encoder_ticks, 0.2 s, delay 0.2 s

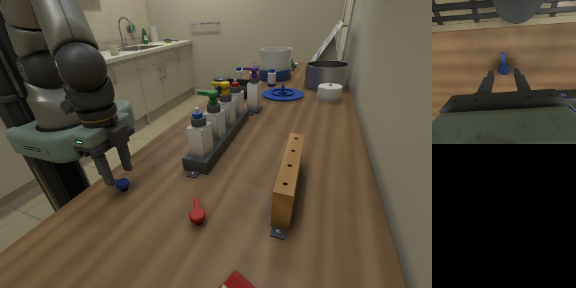R joints 14 21 -10 135 8 25 -31, 365 -139 49, 0 0 -100, -1 100 0, 45. Torso joints 492. Base. Camera 730 -422 330, -35 80 -49, 93 37 -7
2210,2286,1938,3581,2139,2330,1696,45,492,0,0,2048

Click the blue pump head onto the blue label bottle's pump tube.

2216,2294,1941,3581,2143,2323,1690,45,492,0,0,2048
